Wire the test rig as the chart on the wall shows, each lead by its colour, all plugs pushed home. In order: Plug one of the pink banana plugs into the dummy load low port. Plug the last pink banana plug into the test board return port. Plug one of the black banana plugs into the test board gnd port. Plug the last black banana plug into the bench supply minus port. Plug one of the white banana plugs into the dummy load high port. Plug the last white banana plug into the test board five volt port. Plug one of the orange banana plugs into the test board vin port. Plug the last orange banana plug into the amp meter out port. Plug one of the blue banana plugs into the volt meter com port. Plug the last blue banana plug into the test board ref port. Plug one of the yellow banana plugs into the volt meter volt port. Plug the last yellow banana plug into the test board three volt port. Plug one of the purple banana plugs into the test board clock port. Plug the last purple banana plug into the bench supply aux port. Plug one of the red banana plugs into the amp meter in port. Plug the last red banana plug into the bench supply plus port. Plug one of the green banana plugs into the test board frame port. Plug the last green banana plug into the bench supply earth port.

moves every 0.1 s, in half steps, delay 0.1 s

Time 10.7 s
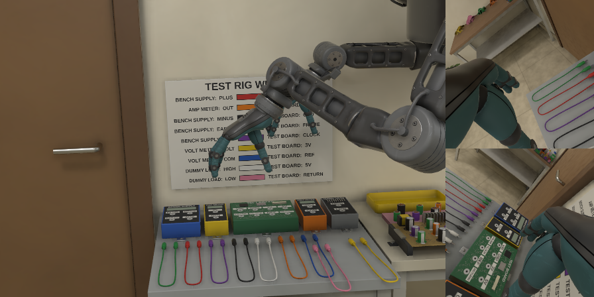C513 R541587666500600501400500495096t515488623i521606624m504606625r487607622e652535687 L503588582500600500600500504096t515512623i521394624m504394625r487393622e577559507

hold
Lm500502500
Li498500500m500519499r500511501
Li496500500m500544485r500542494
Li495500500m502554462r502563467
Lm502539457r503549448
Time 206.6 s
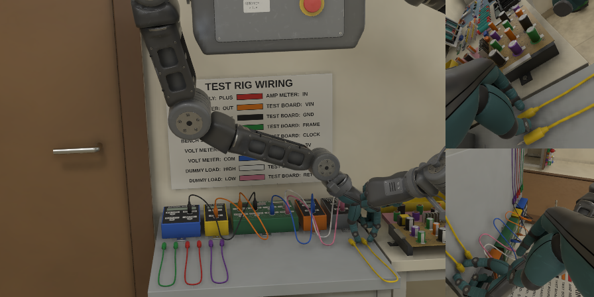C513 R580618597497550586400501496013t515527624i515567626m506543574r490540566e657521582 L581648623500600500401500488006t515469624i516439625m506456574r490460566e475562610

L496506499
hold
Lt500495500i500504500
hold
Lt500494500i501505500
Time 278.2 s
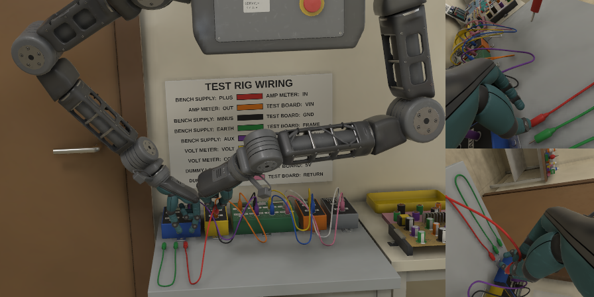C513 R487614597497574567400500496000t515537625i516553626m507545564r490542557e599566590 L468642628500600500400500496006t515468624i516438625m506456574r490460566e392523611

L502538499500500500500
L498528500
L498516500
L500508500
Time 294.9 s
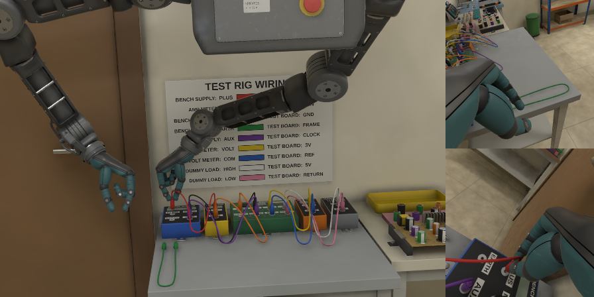C513 R455629660500600498400500496000t515538625i516555625m507545564r490542557e557547637 L429617610502591460400500496007t515469625i515438626m507456574r490460566e380499591

hold
hold
R504512499
R508522500
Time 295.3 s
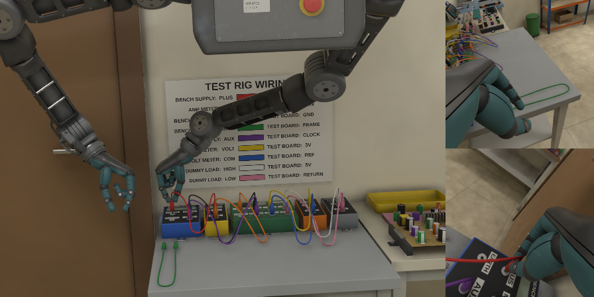C513 R455629660500600498400500496000t515538625i516555625m507545564r490542557e557547636 L429617610502591460400500496007t515469625i515438626m507456574r490460566e380499591

R509526498
R509526498
R511528499
R511528497
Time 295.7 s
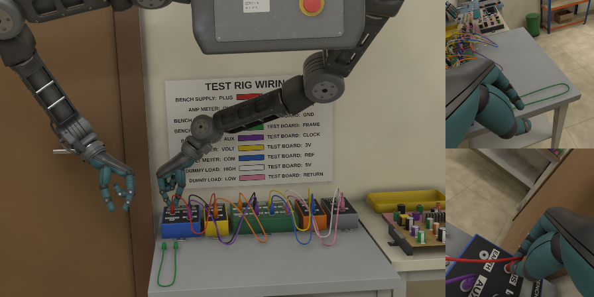C513 R455633661499600498400499496000t515538624i516555625m507545564r490542557e556547635 L429617610502591460400500496007t515469625i515438626m507456574r490460566e380499591

R513526497
hold
hold
R509512498i501493498m500500501r500500501
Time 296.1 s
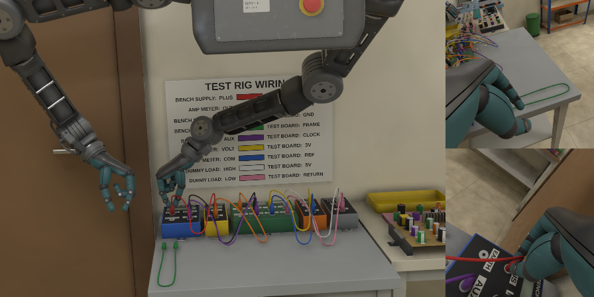C513 R455633661499600498400498496000t515538624i516555625m507545564r490542557e556547635 L429617610502591460400500496007t515469625i515438626m507456574r490460566e380499591

R504502499t501503499i501497499m500500502r500500503
R502500499t501495500i500505500m500497504r500499505
R502494500t500489500i499510500m500497506r500498507
R501470502t500489500i498511500m500500507r500499506
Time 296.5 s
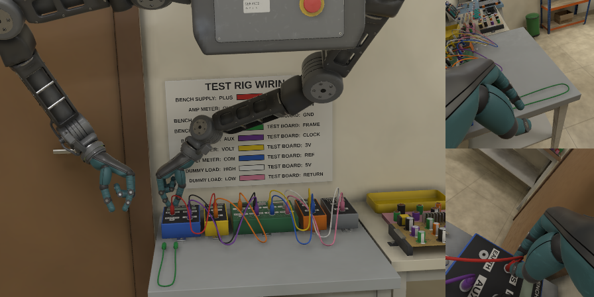C513 R455632660500600498400500496003t515534624i516560625m507542569r490541562e556547635 L429617610502591460400500496007t515469625i515438626m507456574r490460566e380499591

R499440504502500500500i499507500
R499420487512500501500m499501503
R501420463521500499500
R503442431531500500500
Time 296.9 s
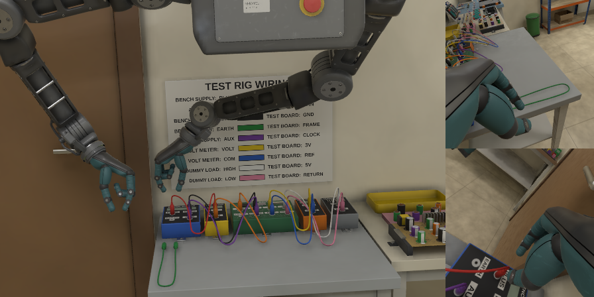C513 R456618658500600506400500496014t515527624i515567625m506543574r490541566e565547640 L429617610502591460400500496007t515469625i515438626m507456574r490460566e380499591

R503468410535500501500
R502488395537498501500
R503496393539498500500e513550427
R502498395541500500500e507558401
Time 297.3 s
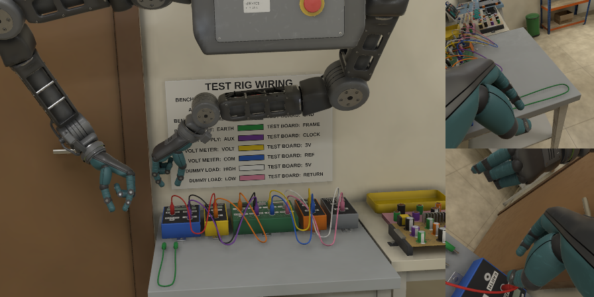C513 R456613639499595532400500495014t515526624i515567625m506543574r490541566e571555630 L429617610502591460400500496007t515469625i515438626m507456574r490460566e380499591

R503498393541500500500e507558376
R504498398539500502500e507550361
R504498398539500502500e504538355 L504500501
R505498400541500500500e504524355 L522502510506500500500
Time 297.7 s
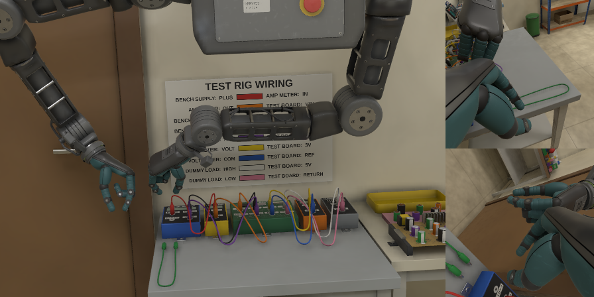C513 R457612618498582557400500496014t515526624i515567625m506543574r490541566e572566603 L429617610502591459400500496007t515469625i515438626m507456574r490460566e380499591

R505498400541500500500e503508358 L540502521512500501500
R511500402539500500500e505496367 L551504526516500502500
R518502407539500500500e510488383 L553504526516500500500
R532516438537498501500e522490423 L551504526515500500500
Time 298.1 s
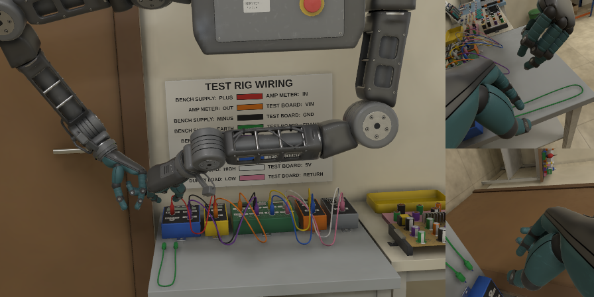C513 R459611598498563578400501496014t515526624i515567625m506543574r490541566e573566575 L439618615501595469400500496007t515469625i515438626m507456574r490460566e380500593

R542532474532498502500e527498474 L547504525515498500500
R532540502520500501500 L538502522512498501500
R513536507508500500500 L531504516510500501500
R499520504 L547510525515500500500e508516527
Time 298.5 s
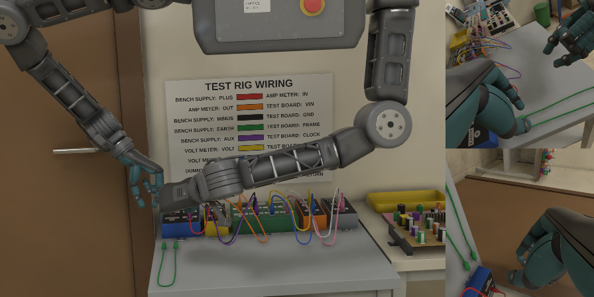C513 R465617595497551586400501496014t515526624i515567625m506543574r490541566e576566572 L447619620501597477400500496007t515469625i515438626m507456574r490460566e381502596

L571522537522500502500e515528545
L570542541527500501500e520538551
L548558531525500500500
L518556517518500501500
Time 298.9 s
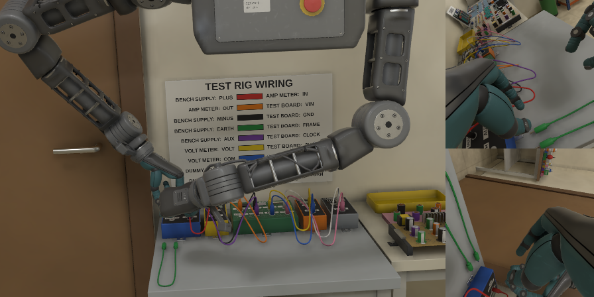C513 R465618596497550586400501496014t515526624i515567625m506543574r490541566e576566573 L460628628500600495400500496007t515469625i515438626m507456574r490460566e385510605

L504542509512500501500
L499522504
L500508502504500501500
L500500502502500500500
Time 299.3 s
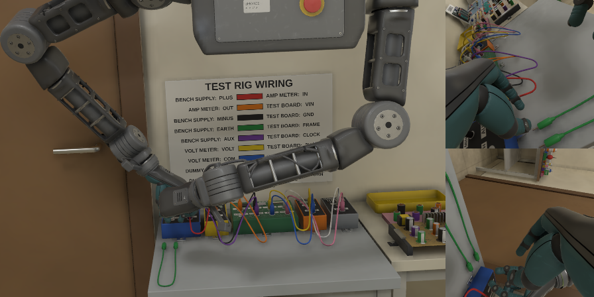C513 R465618596497551586400501496014t515526624i515567625m506543574r490541566e576566573 L460632629500600500400500496007t515469625i515438626m507456574r490460566e386514607

hold
L499500496
L501508473
L503518449
L504522435500502500500
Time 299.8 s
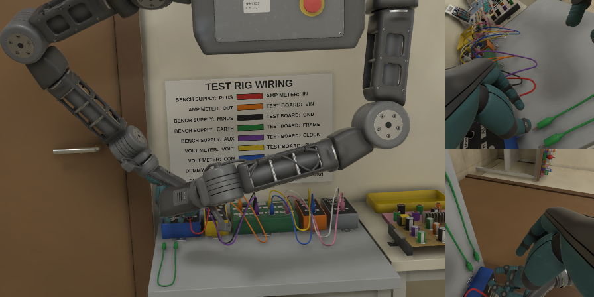C513 R465618596497551586400501496014t515526624i515567625m506543574r490541566e576566573 L460634624500600499400500496007t515469625i515438626m507456574r490460566e386514606

R500500500 L505524439
L504540462
L502554486
L501550502
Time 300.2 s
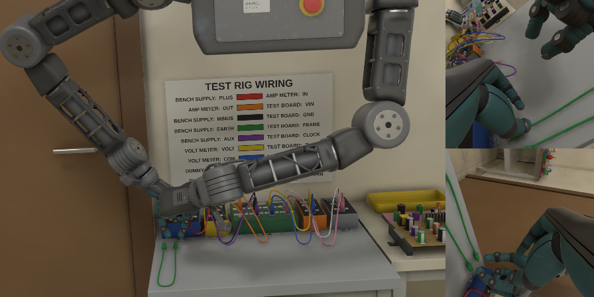C513 R465618596497551586400501496014t515526624i515567625m506543574r490541566e576566573 L461641616500600499400500496007t515469625i515438626m507456574r490460566e388520604

L499536512
L498518531
L498508549
L499502553e508506517
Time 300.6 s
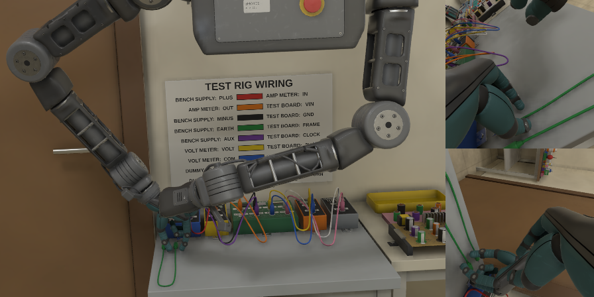C513 R465618596497551586400501496014t515526624i515567625m506543574r490541566e576566573 L461647621500600499400500496007t515469625i515438626m507456574r490460566e391525603

L498502547e508504517
L497504526e506506510
L500508508e503506503
L500506500e502504499
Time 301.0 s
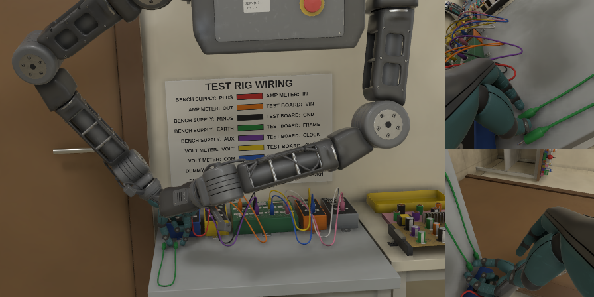C513 R465618596497550586400501496014t515526624i515567625m506543574r490541566e576566573 L461648627500600499400500497007t515469625i515438626m507456574r490460566e392526606

Le502502499
Li500499500
hold
Lt500494500i500505500
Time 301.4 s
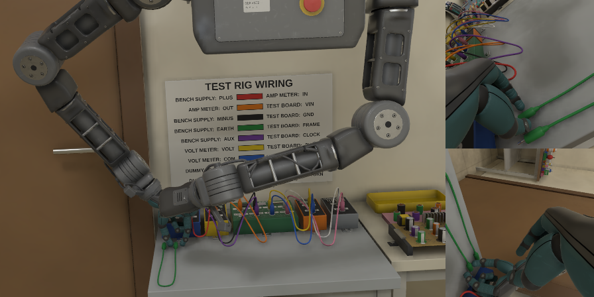C513 R465618596497551586400501496014t515526624i515567625m506543574r490541566e576565573 L461648628500600499400500497007t515469625i516438625m507456574r490460566e392526605

hold
Lt500494500i500506500
Lt500499500i501505500
Lt501494498i501507498
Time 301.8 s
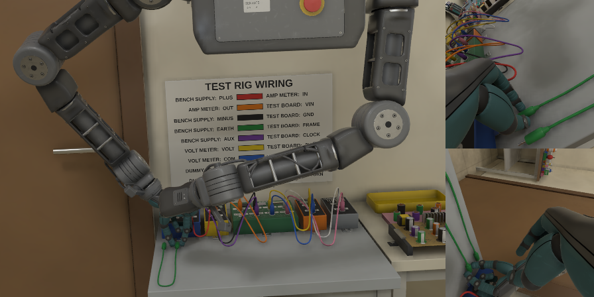C513 R465618596497551586400501496014t515526624i515567625m506543574r490541566e576565573 L461648628500600499400500497001t515465625i516441627m507456574r490460566e392526605

Lt501489497i502512496m500500497r500500497
L497504497t501487496i502513495
R500502502 L497500487m500500497r500500497
R499502504 L498494475m500500497r500500497
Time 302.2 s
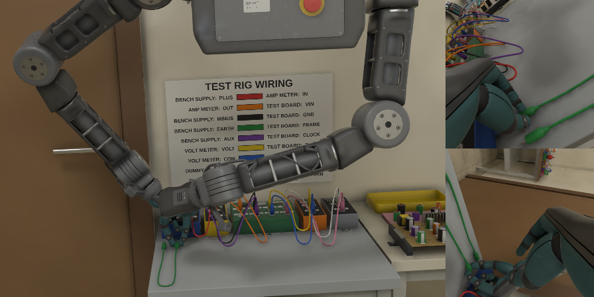C513 R465618596497551586400501496014t515526624i515567625m506543574r490541566e576565573 L461648627500600500400500496000t515464625i516443626m507456571r490460563e392526605

R499504506 L499482465492500500500m500500497
R500504508502500500500 L500472467484500498500m500500497r500500497
R499506510 L502464476476500498500e492476516
R500506508 L504458485469500498500m500500497r500499497e494476523
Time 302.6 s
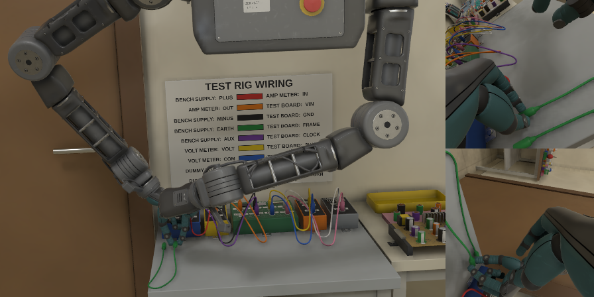C513 R465619597497550587400501496014t515526624i515567625m506543574r490541566e576566574 L461643620501599489400500496000t515464625i516443626m507456568r490459559e390522606

R500504508 L507456489465500499500
R500504508500500502500 L509456488463500499500
R500506508 L511456488465500499500m500500497r500499498
R500506508 L511458490468500498500
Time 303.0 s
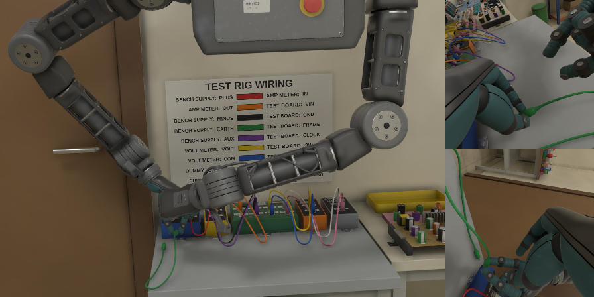C513 R465620599496550587400500496014t515526624i515567625m506543574r490541566e576566575 L463633617501594465400500496000t515464625i516443626m507456565r490458557e389519609

R498504508 L508466492471498499500
R499504504 L508474494476498498500
L505484497486500498500
hold
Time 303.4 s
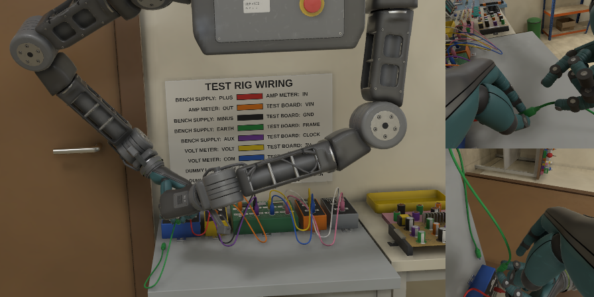C513 R465621600497550587400500496014t515526624i515567625m506543574r490541566e575566575 L464627615503587450400501496000t515464625i516443626m507456563r490458556e390518611

R500500500
hold
hold
hold
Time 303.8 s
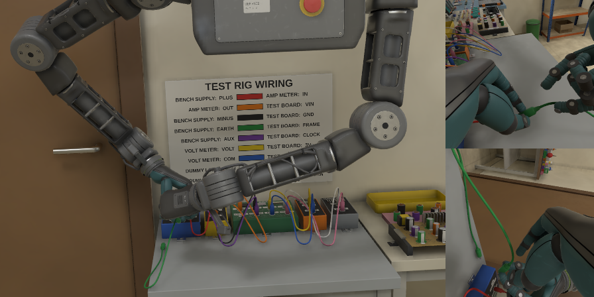C513 R465621600496550587400500496014t515526624i515567625m506543574r490541566e575566575 L464627615503586450400501496000t515464625i516443626m507456563r490458556e390518611

hold
hold
hold
hold
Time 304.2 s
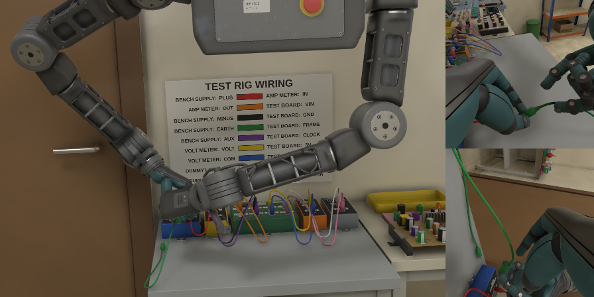C513 R465621600496550587400500496014t515526624i515567625m506543574r490541566e575566575 L464627615503587450400501496000t515464625i516443626m507456563r490458556e390518611

hold
R494514525t500505500i500495500
R490526545
R491522541t500505500i500495500
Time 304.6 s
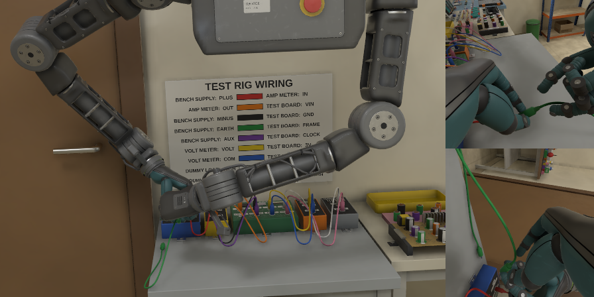C513 R464624605497550587400500496009t515530624i515564626m506543574r490541566e574566578 L464627615503587450400501496000t515464625i516443626m507456563r490458556e390518611

Rt500504500i500495500
Rt500504500i500495500
Rt500504500i501494500
Rt500504500i501494500 L500500500
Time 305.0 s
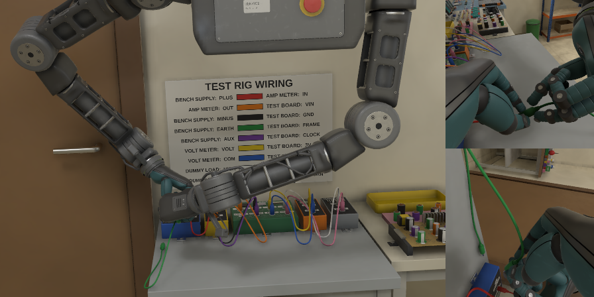C513 R463625607496550587400500496000t515535624i516557626m506543574r490541566e573566579 L464627615503587450400501496000t515464625i516443626m507456563r490458556e390518611

Rt500504500
Rt500505500i500500499
R500500500t500503499i501494498
Rt500506498i501490497m500500497r500500497
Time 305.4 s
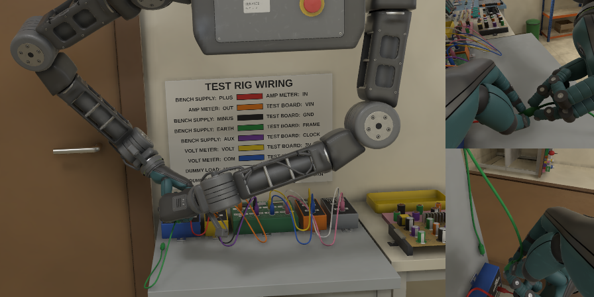C513 R463625607496550587400500496000t515537625i516557626m506543574r490541566e573566579 L464627615503587450400501496000t514464625i516443626m507456563r490458556e390518611

hold
Rt501507497m501500497r500500497
Ri502491497m501500497r500500497
Rm500500497 Lt501491497i501509497m500499500r500499500
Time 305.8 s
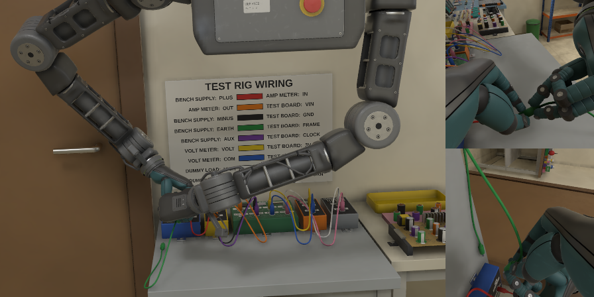C513 R463625607496550587400500496000t515537624i516554626m507543570r490541562e573566579 L464627615503587450400501496000t514464625i516443626m507456563r490458556e390518611

Rt501508498i502490497m500500497r500500497 Lt500497499i500503499m500499500r500499500
Lt500501500i500499500m500501500r500501500
Rm500500497r500501497 Lt500503500i500497500m500501500r500501500
Lt500505500i499496500
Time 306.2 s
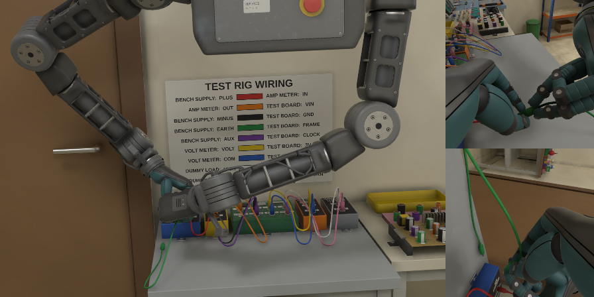C513 R463625607496550587400500496000t515537624i517553626m507543567r490541558e573566579 L464627615503587450400501496002t514465625i516440626m507456563r490458556e390518611

Li499496499m500500502r500501504
Rm500501498r500501499 Lt501502500i500498499m500501507r500501505
Lm500500506r500501505
Lm500500503r500501506
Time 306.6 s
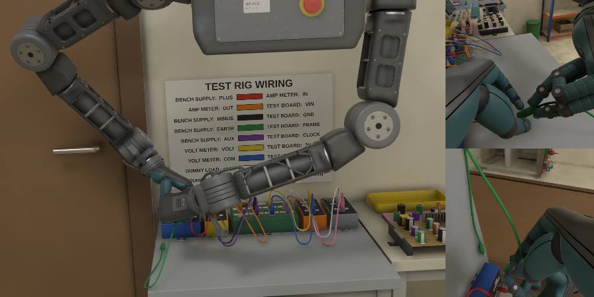C513 R463625607497550587400500496000t515536624i517553626m506544564r490542557e573566579 L464627615503587450400501496007t515469625i515437625m507456569r490459561e390518611

Rt500507498i500493498 Li500501500m499500502
R499498498t500505498i500495498m500500502r500500502 L500498502m499500502r500500503
R501488482492500500500t500506499m500500503r500499503 L500496502502500500500
R502478468484500500500i501494498 L497490503504500501500m500500502r500500501
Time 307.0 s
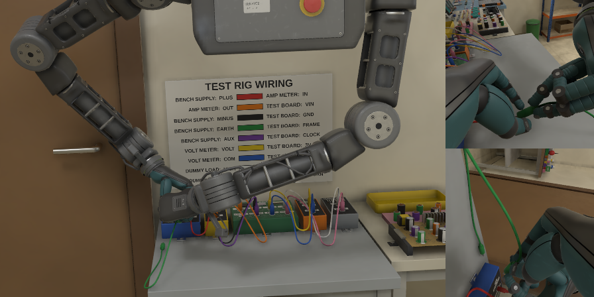C513 R463624605497552586400500496000t515536624i516554626m506544566r490542558e574566578 L464627615502587450400500496007t515469625i516437625m506457571r490460565e390518611

R505476466482500499500m500500502 L490472506512500501500m500500502
R508478475484500500500 L477458517522500502500m500500502
R513480481485500500500 L457466530531500502500m500500502
R519480482485500500500 L449490538535500501500
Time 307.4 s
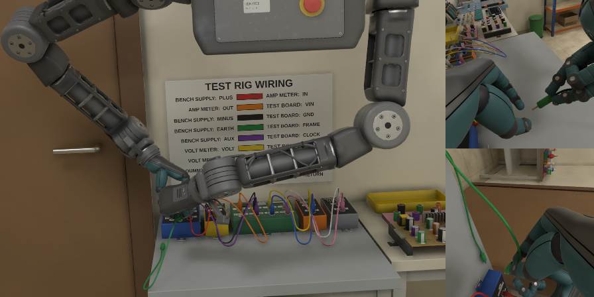C513 R465620599496562578400500496000t515537625i516554626m506544568r490542560e578566573 L459621619502593464400500496007t515469625i516438625m506457573r490460566e385510605

R524480486486500498500 L456524536535502501500
R527480492486500498500 L468552529534502503500
R529482499486500498500 L483566518532500502500
R527484501486500498500 L491564510529500501500e509526504
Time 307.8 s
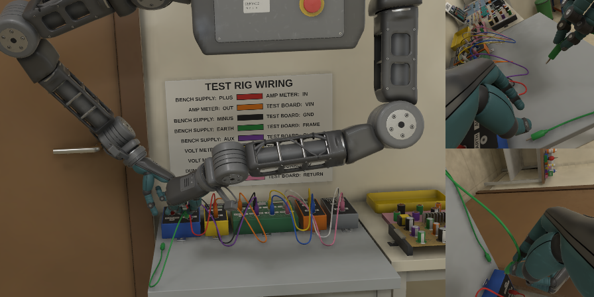C513 R471616597497570571400500495000t515537625i516554626m506544568r490542560e585566571 L452629626500599487400500496006t515469625i516438625m506457574r490460566e384511601

R518488501490500499500 L497552505522500502500
R514492502494500500500 L499536504516500502500
L500518500510500501500
L500506500504500501500
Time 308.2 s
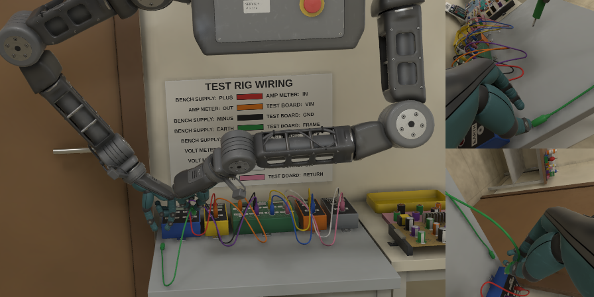C513 R474614597497574567400500495000t515537625i516554626m506544568r490542560e589566571 L452638627500600500400500497006t515469625i516438625m506457574r490460566e386515602

hold
hold
hold
hold
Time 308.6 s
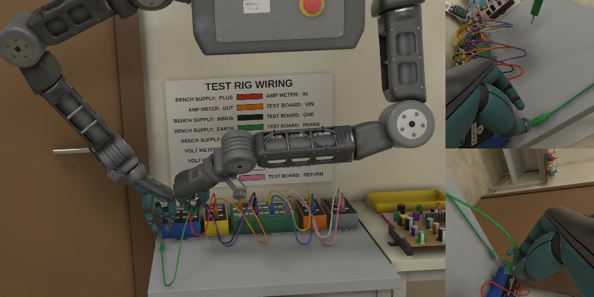C513 R474614597497574567400500495000t515537625i516554626m506544568r490542560e589566571 L452638627499600500400499496006t515469625i516438625m506457574r490460566e386515602

hold
hold
L500504500
L501522496500502498500
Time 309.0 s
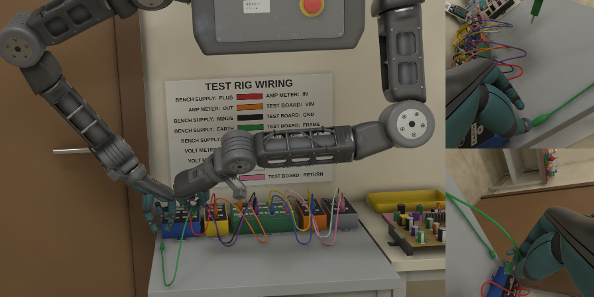C513 R474614597497574567400500495000t515537625i516554626m506544568r490542560e589566571 L452638627499600500400499496006t515469625i516438625m506457574r490460566e386515602

L501542494500504498500
L502546492
L500538498
L500526500
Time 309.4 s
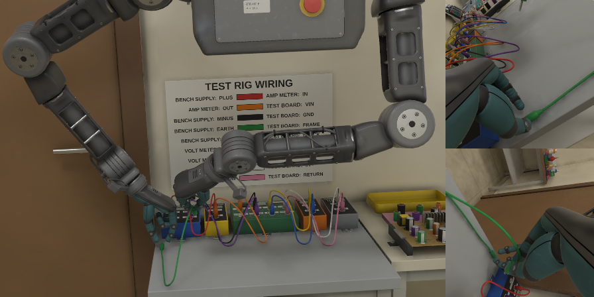C513 R474614597497574567400500495000t515537625i516554626m506544568r490542560e589566571 L452647626500600500400500498006t515469625i516438625m506457574r490460566e389522602

L500518500
hold
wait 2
Lt500495500i500504500
hold
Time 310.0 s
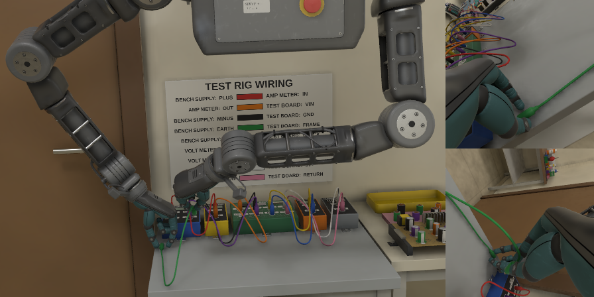C513 R474614597497574567400500495000t515537625i516554626m506544568r490542560e589566571 L452648626500600500400500498006t515469625i516438625m506457574r490460566e390524602

Lt500494500i501505500
Lt500493499i501505500
Lt500493499i500499500
Lt500494498i500503498
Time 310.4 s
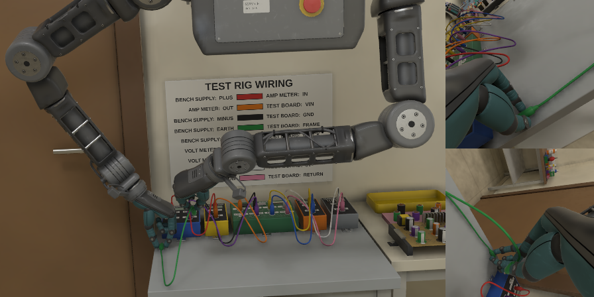C513 R474614597497574567400500495000t515537625i516554626m506544568r490542560e589566571 L452648626500600500400500498001t515465625i516442626m506457574r490460566e389524602

Lt500490497i501508497m500500498r500500498
Lt501490496i502511496m500500497r500500497
R504500501498500500500 Lm500500497r500500497
R513496507494500500500 L502496499t501489496i501509497m500500497r500500497
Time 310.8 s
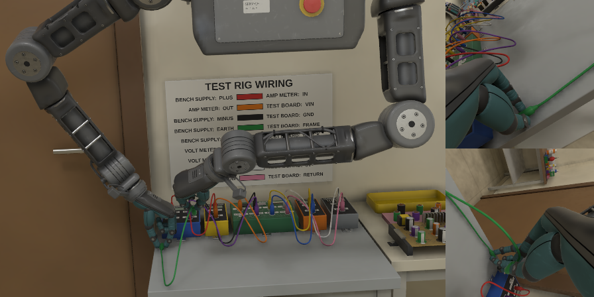C513 R474614597497574567400500495000t515537625i516554626m506544568r490542560e589566571 L452648626500600500400500498000t515464625i516443625m506457572r490460564e390524602

R525492517492500500500 L503486497t501489497m500500497r500500497
R541488527486500498500 L503470497m500500497r500500497
R555484537480502499500e554496530 L499460496498500500500
R568480549471502499500e567494546 L499448496494500499500t501490497m500500497r500499497
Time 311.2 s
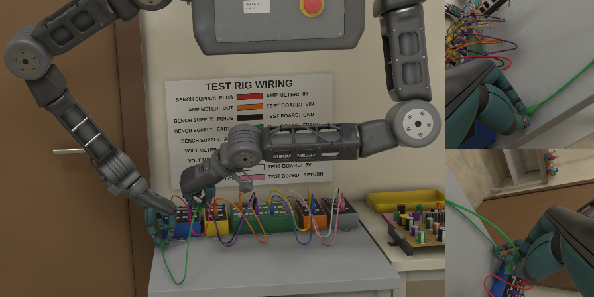C513 R480613601497579561400500495000t515537625i516554626m506544568r490542560e597565575 L452644626500600500400500498000t515464624i516442625m506456568r490460560e387519601

R575478561468502498500 L501442496488500499500
R569482578467502500500 L500440498482500499500i502510497m500500497r500499498e485458509
R553488590467502500500 L501440496475500500500
R532494601467502500500 L505440497473498499500m500499498r500499499
